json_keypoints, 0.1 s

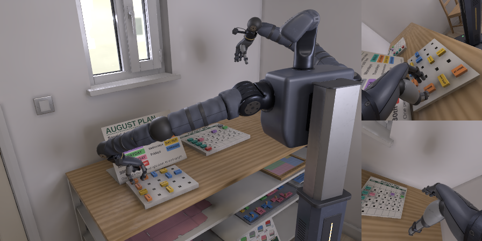R 614 -54 516, 0 0 -100, 100 0 0, 96, tips 15 -12 123, 21 106 124, 4 106 125, -13 107 122, -28 104 102. L 327 636 69, 2 -8 -100, -25 96 -8, 30, tips 15 -24 124, 24 -69 125, 6 -69 125, -10 -40 66, -21 -39 60. Base. Camera -791 726 745, 90 -26 -34, -29 -95 -6
{"right": {"points": [613.9, -54.0, 636.3, 555.9, -54.1, 516.3, 671.9, -54.1, 516.3], "thumb": [15.0, -12.0, 123.1], "index": [21.1, 105.6, 124.2], "middle": [4.0, 106.2, 125.3], "ring": [-12.5, 106.7, 121.6], "little": [-28.1, 104.4, 102.2]}, "left": {"points": [324.6, 645.2, 188.9, 321.2, 660.0, 67.3, 333.6, 612.0, 71.3], "thumb": [15.0, -24.5, 124.4], "index": [23.7, -69.2, 125.0], "middle": [6.1, -69.1, 125.3], "ring": [-9.6, -40.4, 65.6], "little": [-21.1, -39.3, 59.6]}, "base": [0.0, 0.0, 0.000]}

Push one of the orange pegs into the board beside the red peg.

{"right": {"points": [613.7, -54.7, 636.3, 555.6, -54.7, 516.4, 671.6, -54.7, 516.3]}, "left": {"points": [324.6, 645.2, 182.7, 320.5, 661.0, 61.2, 332.8, 612.8, 64.8], "thumb": [15.2, -24.5, 124.4], "middle": [6.1, -68.8, 125.2], "ring": [-9.7, -40.4, 65.0], "little": [-21.6, -39.3, 58.9]}}
